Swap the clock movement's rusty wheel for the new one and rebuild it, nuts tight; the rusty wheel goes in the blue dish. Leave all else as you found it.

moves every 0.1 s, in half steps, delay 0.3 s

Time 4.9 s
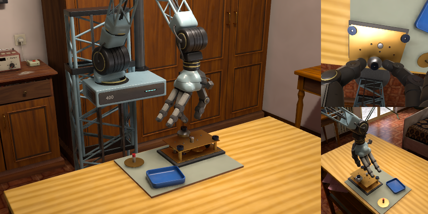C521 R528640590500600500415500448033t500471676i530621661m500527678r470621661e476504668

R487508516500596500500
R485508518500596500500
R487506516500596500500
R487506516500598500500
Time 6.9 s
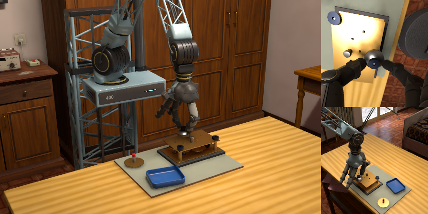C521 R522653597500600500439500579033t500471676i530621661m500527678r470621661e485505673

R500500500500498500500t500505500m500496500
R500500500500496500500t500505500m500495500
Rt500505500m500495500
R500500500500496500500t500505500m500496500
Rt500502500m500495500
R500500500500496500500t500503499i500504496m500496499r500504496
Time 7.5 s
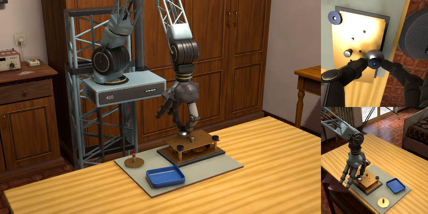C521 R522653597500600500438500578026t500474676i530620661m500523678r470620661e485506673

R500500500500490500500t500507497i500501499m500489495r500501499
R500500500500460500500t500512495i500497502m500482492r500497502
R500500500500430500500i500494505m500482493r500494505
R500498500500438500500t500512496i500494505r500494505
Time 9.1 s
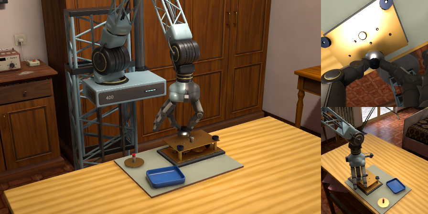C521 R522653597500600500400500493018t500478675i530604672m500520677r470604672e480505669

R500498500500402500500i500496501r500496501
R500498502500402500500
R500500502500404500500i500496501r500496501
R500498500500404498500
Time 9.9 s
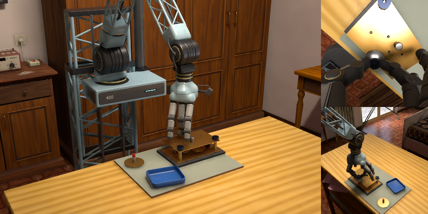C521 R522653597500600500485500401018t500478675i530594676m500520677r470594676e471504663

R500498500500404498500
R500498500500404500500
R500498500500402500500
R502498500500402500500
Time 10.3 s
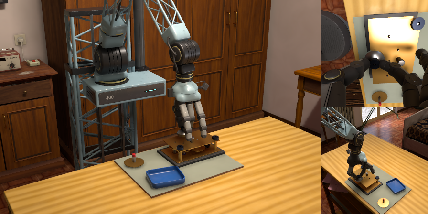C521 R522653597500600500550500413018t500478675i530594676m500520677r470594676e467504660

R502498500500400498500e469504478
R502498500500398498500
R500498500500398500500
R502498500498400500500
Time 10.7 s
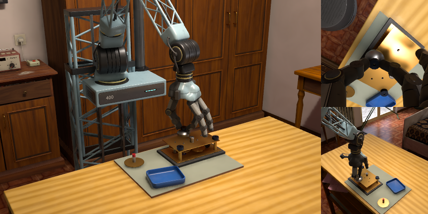C521 R522653597500600500593500464018t500478676i530594676m500519677r470594676e463505657

R502498500498400500500
R502498500500398498500
R502498500500398498500
R502498500500398498500
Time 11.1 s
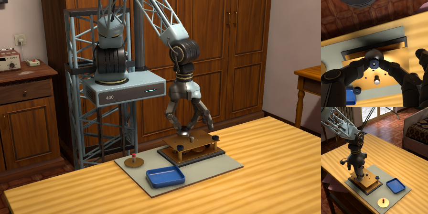C521 R522653597500600500594500533018t500478676i530594676m500519677r470594676e457506652

R502498502498398500500
R502498500498398500500
R502498500498398498500
R502498500500396498500
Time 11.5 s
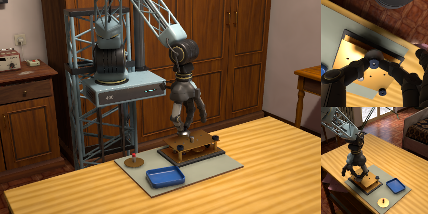C521 R522653597500600500541500591018t500477676i530594676m500519677r470594676e450508646

R502496502500394500500
R504496503498396500500
R504496503498426500500
R502498502
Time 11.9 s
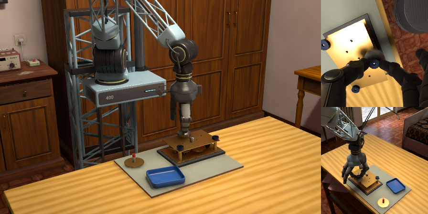C521 R522653597500600500480500598018t500478676i530594676m500519677r470594676e444510642

hold
hold
Rt500510496m500486494
R502498500502504498500t500504499m500494498
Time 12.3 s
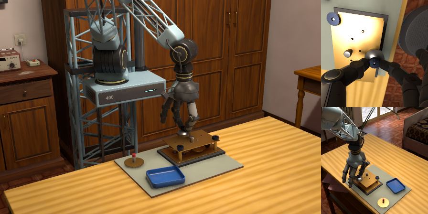C521 R522653597500600499441500581018t500478676i530594676m500519677r470594676e439513637

Rt500499500m500500501
R502498502500512500500m500501500
R500500502500544502500t500499500
R498504500502582502500t500499500m500500499
R498504498502604500500t500498500i500504498m500502500r500504498
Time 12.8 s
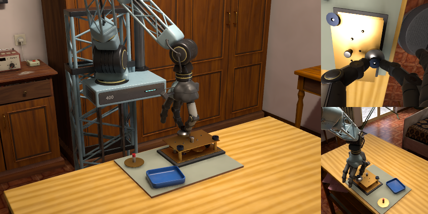C521 R522653597500600500443500582021t500477676i530594676m500521679r470594676e439513637

R498502498502608500500t500497500m500502500
R500498500500606500500m500502499
R500500500500604502500i500511495m500501500r500511495
R500500500502602502500i500518490m500501500r500518490
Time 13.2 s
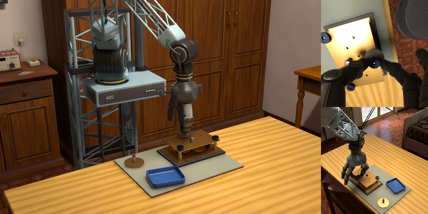C521 R522653597500600500485500599024t500475676i530595676m500522678r470595676e444511641

R500500500502600500500
R498498500500600500500i500516489r500516489
R498500502500602502500i500511492r500511492
R500500502502602502500i500508493m500501500r500508493e523494518
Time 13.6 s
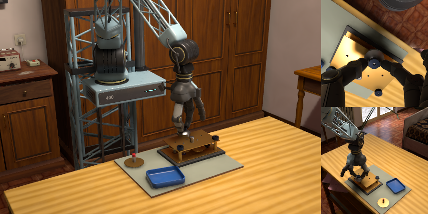C521 R522653597500600500555500583027t500473676i530606670m500524678r470606670e452508648

R502500500502602500500i500504496r500504496
R500498500500602500500
R500500500500600500500
R500500500500598500500
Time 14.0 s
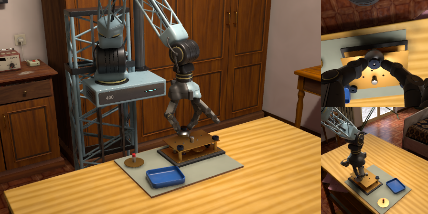C521 R522653597500600500598500519028t500473676i530622659m500524678r470622659e458506653

R498500500500596500500
R500498502500596502500
R502500502502596502500
R500500500502598500500
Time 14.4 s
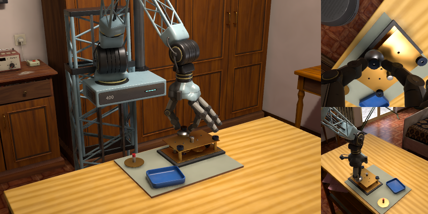C521 R522653597500600500587500451028t500473676i530624657m500525678r470624657e463505657

R500500500500598500500
R500500500500596500500
R502500500500596500500
R500500500500596500500
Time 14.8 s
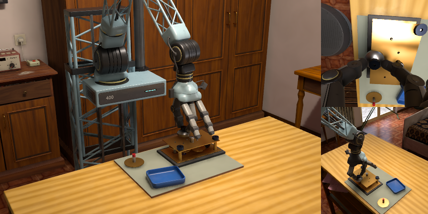C521 R522653597500600500545501411028t500473676i530624657m500525678r470624657e467505660

R500498502500598502500
R500500500500598502500e516500511
R500502498500596500500
R498500498500596500500
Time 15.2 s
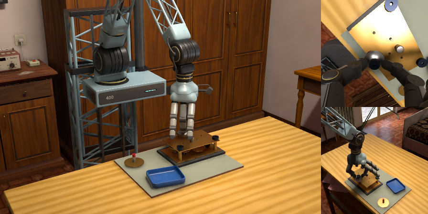C521 R522653597500600500479500402029t500473676i530624657m500525678r470624657e471504663

R500500502500598500500
R502500502500598500500
R500500500500596500500
R498498500500596500500
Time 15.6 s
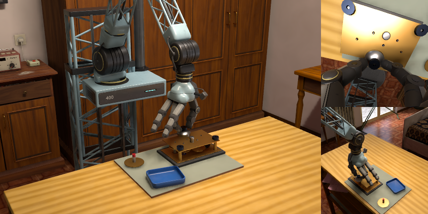C521 R522653597500600500422500437029t500473676i530624657m500525678r470624657e475504665

R500500500500596502500
R500500500500598502500
R500500500500598500500
R500500500500596500500
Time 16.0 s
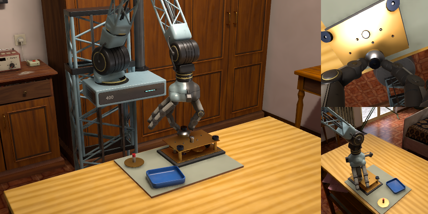C521 R522652597500600500400500500029t500473676i530624657m500525678r470624657e479505669

R500500500500590500500
R502500500500560500500
R500500500
hold
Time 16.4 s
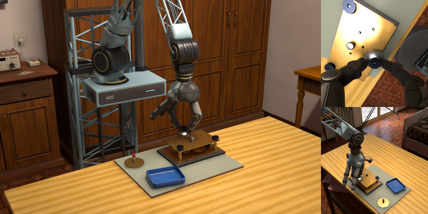C521 R522653597500600500422500563029t500473676i530624657m500525678r470624657e484505672

hold
hold
Rt500504500m500497500
R498500498500498500500t500505500m500496500
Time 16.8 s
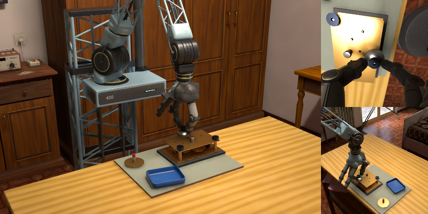C521 R522653597500600500442500581029t500473676i530624657m500525678r470624657e486506674

R498500500500496500500t500505500m500496500
R500500500500496500500t500505500m500496500
R500500500500496500500t500501500m500495500
R500500500500490500500t500502499m500498499
R500500500500460500500t500505498i500497503m500493497r500497503
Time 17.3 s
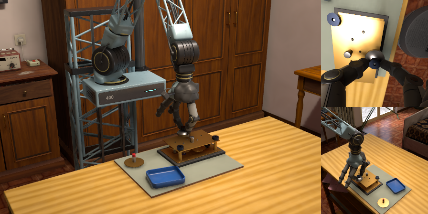C521 R522653597500600500441500580022t500477676i530624657m500522678r470624657e486506674

R500500500500426500500t500509497i500494505m500489496r500494505
R500500500500406500500t500509497i500493506m500487496r500493506
R500500500500402500500t500509497i500492506m500487496r500492506
R500500500500404500500i500492506r500492506
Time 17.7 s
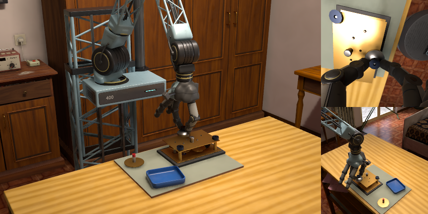C521 R522653597500600500432500573020t500478676i530624657m500521678r470624657e485506673

R500500500500404500500i500492506r500492506
R500500500500402500500i500492505r500492505
R500500500500402500500i500492505r500492505
R500500500500404498500i500492505r500492505
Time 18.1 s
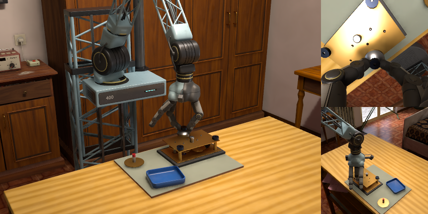C521 R522653597500600500400500507018t500479676i530614665m500520678r470614665e480505669

R500500500500404498500i500492505r500492505
R500500500500402500500i500492504m500487495r500492504
R500500500500402500500i500493503r500493503
R500500500500402500500
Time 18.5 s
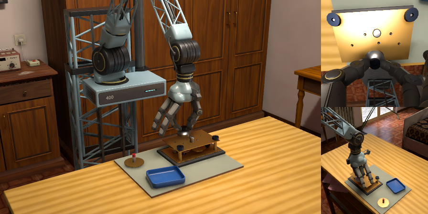C521 R522653597500600500413500450018t500479676i530605671m500520678r470605671e476505667

R500500500500404498500i500496502r500496502
R500500500500404500500
R500500500500404500500
R500500500500402500500e474502477
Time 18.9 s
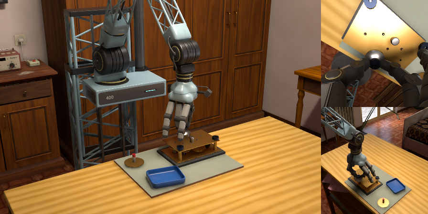C521 R522653597500600500472500404018t500479676i530596675m500520678r470596675e471504663

R500500500500402498500
R500500500500402498500
R502500500500404500500
R502500500500404500500
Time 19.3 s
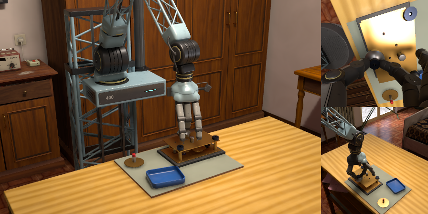C521 R522653597500600500530500405018t500479676i530594676m500520678r470594676e468504661

R502498500500402500500
R502498500500402500500
R502500500500400500500
R502500500500400500500
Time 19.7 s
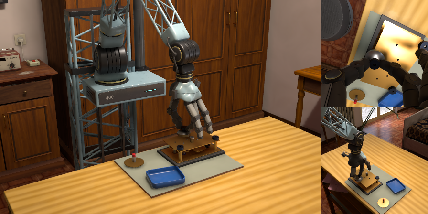C521 R522653597500600500583500445018t500479676i530594677m500520677r470594677e463505657

R502498500500398498500
R502498500500398498500
R500498500498398498500
R502498500498400500500
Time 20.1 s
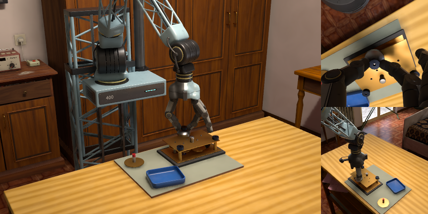C521 R522653597499600500598501519018t500478676i530594677m500520677r470594677e457506652

R502498502498400500500
R502498500500398500500
R500496500500398498500
R502496500500398498500
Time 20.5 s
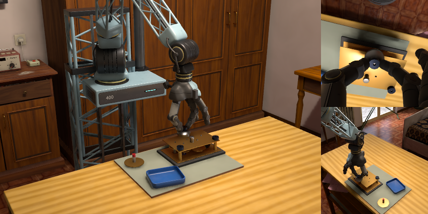C521 R522653597500600500568500573018t500478676i530594677m500519677r470594677e453507649

R500496500498398498500
R500496500498396500500
R500494500498400500500
R502494500500432500500
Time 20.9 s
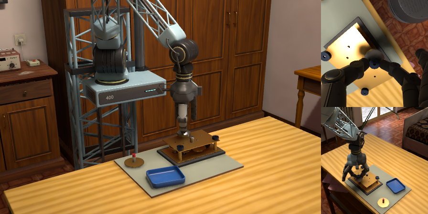C521 R522653597500600500504500600018t500478676i530594677m500520678r470594677e446510643

R502494502500470500500
R502496502
hold
R500496500
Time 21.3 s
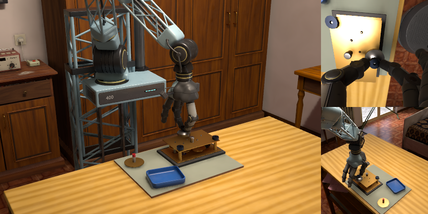C521 R522653597500600500444500583018t500478676i530594677m500520678r470594677e439513637

Rt500505499m500493498
R500496500500502500500t500501500m500499500
R500496500500504500500t500499500m500501500
hold
R500500502500522500500t500499499m500500499
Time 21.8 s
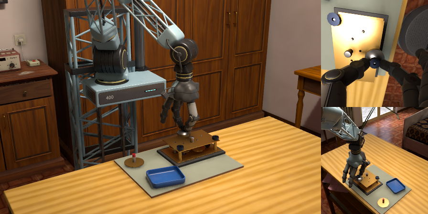C521 R522653597500600500441500581019t500478676i530594677m500520678r470594677e439513637

R498502500500560500500t500499499m500501499
R500504500502592500500t500496500m500503500
R500502500502604500500t500496500m500503500
R500502500502602500500
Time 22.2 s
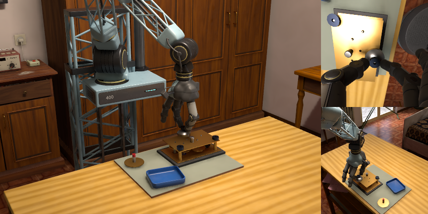C521 R522652597500600500450500587022t500477676i530594677m500522678r470594677e441512639

R498498500500602502500i500507497m500501500r500507497
R498498500500602502500i500517491r500517491
R500500500500602500500i500517491r500517491
R500500500502600500500i500516490r500516490
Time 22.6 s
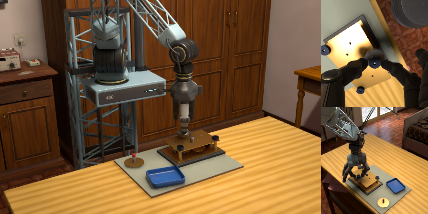C521 R522653597500600500519500598029t500473676i530594676m500525678r470594676e449509645

R500500502502600500500i500514490r500514490
R500500500502602502500i500511491r500511491
R500500502500602502500i500508493r500508493
R500498500500600500500
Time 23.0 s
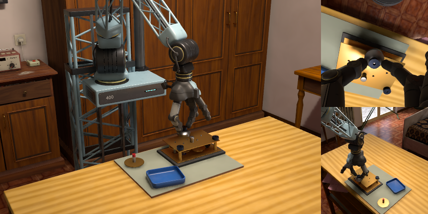C521 R522652597500600500572500569029t500473676i530612667m500525678r470612667e453507649

R500500500500598500500i500505496r500505496
R500500500502596500500e518498513
R500500500502596500500
R500498500500596500500i500501499r500501499
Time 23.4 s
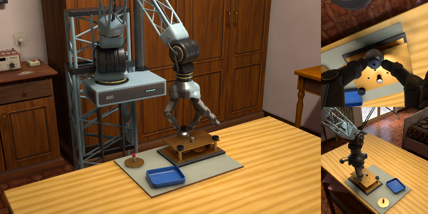C521 R522652597500600500600500505029t500473676i530620661m500525678r470620661e459505654

R500498500500596502500
R500500502500596502500
R500502500502598500500
R500500500500598500500
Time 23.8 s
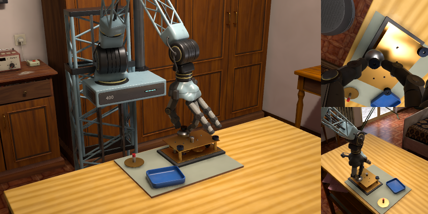C521 R522652597500600500576500435029t500473676i530625657m500525678r470625657e464505658

R500500500500598500500
R500500502500596502500
R500500502500596500500
R500500500500596500500
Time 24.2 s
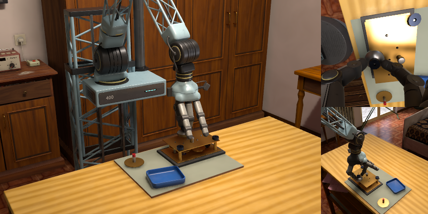C521 R522652597500600500526500403029t500473676i530625657m500525678r470625657e468504661

R500500500500598500500e516500511
R500500500500598502500
R500500500500598500500
R502500500500596500500
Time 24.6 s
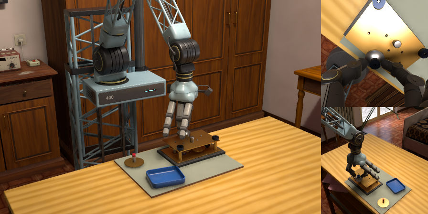C521 R522652597500600500460500408029t500473676i530625657m500525678r470625657e472504664

R500498500500596500500
R500500500500596500500
R500500500500598500500
R500500500500598500500
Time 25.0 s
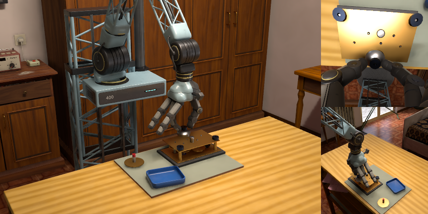C521 R522652597500600500411500454029t500473676i530625657m500525678r470624657e476504667

R500500500500596502500
R500500500500596502500
R500500500500596500500e520504512
R500500498500586500500
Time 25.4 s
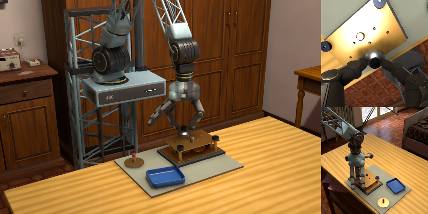C521 R522652597500600500402500521029t500473676i530625657m500525678r470624657e480505670

R498500500500552500500
R500500500
R500500500500502500500
hold
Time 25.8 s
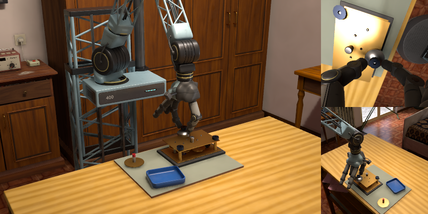C521 R522652597500600500439500579029t500473676i530625657m500525678r470624657e486505673

R500500500t500501500
R498500500500498500500t500504500m500496500
Rt500505500
R498500500500496500500t500505500m500495500
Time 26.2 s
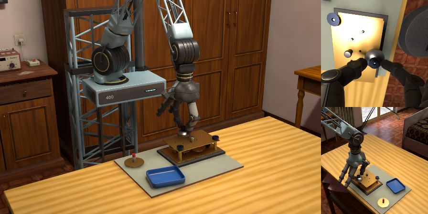C521 R522652597500600500442500581029t500473676i530624657m500525678r470624657e486506673

R500500500500496500500t500505500m500495500
R500498500500496500500t500501500m500499500
R500500500500496500500t500503499i500499501m500496499r500499501
R500500500500470500500t500506497i500495504m500491496r500495504
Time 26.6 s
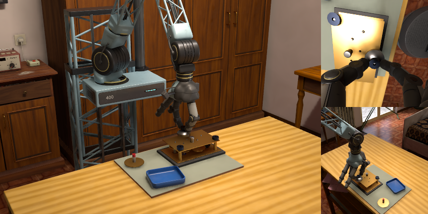C521 R522652597500600500440500580021t500477676i530624657m500521678r470624657e485505673

R498500500500436500500t500509497i500493506m500487495r500493506
R500498500500410500500i500493506r500493506
R500498500500402500500i500492506m500487495r500492506
R500498500500402500500i500492506m500487496r500492506
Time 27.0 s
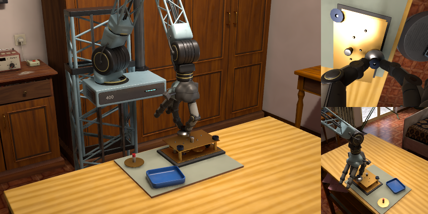C521 R522652597500600500424500566019t500478676i530620661m500520678r470620661e484505672

R500498500500404498500t500508497i500492506r500492506
R500498500500404498500i500492505r500492505
R500500500500402500500i500493505m500487495r500493505
R500500500500402500500
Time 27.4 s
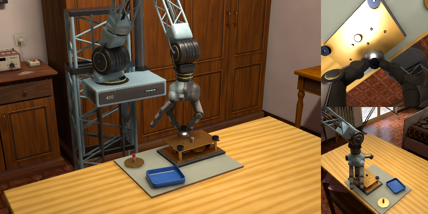C521 R522652597500600500401500512018t500478676i530613667m500520678r470613667e481505670

R500500500500402500500i500496502r500496502
R500498500500404498500i500502499r500502499
R500498500500404498500
R500500500500402500500i500499500r500499500
